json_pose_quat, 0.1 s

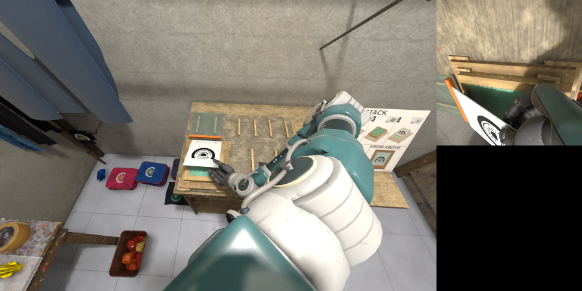R 349 -247 115, 100 4 -4, -4 -6 -100, 0, tips 16 41 123, 20 55 124, 4 50 125, -13 59 121, -27 51 110. Base. Head -41 57. Camera 104 -51 735, 41 -35 -84, -66 -75 0
{"arm": {"position": [0.349, -0.247, 0.115], "rotation": [0.486, -0.532, 0.486, -0.495], "gripper": 0.000, "thumb": [0.016, 0.041, 0.123], "index": [0.020, 0.055, 0.124], "middle": [0.004, 0.050, 0.125], "ring": [-0.013, 0.059, 0.121], "little": [-0.027, 0.051, 0.110]}, "base": [0.000, 0.000, 0.000], "head": [-0.719, 0.999]}

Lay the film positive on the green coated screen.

{"arm": {"position": [0.344, -0.250, 0.112], "rotation": [0.499, -0.534, 0.479, -0.486], "thumb": [0.013, 0.057, 0.116], "index": [0.020, 0.048, 0.121], "middle": [0.004, 0.044, 0.122], "little": [-0.027, 0.052, 0.110]}}
